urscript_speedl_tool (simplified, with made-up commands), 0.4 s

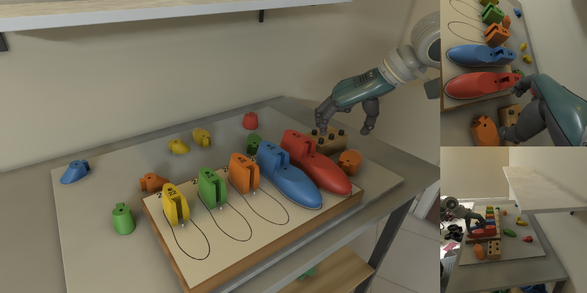R 267 288 516, 10 97 24, -97 4 23, 68, tips 14 5 124, 24 88 125, 7 88 125, -10 40 66, -21 39 60. Base. Camera 1226, -1 54 84, 100 1 0

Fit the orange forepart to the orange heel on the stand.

speedl(in_tool([-0.032, -0.067, 0.073, 0.10, 0.20, 0.80]), a=5)
rq_move(74)
set_thumb([0.000, 0.000, 0.000])
set_index([0.000, 0.000, 0.000])
set_middle([0.000, 0.000, 0.000])
set_ring([0.000, 0.000, 0.000])
set_little([0.000, 0.000, 0.000])
set_base([0.000, 0.000, 0.000])
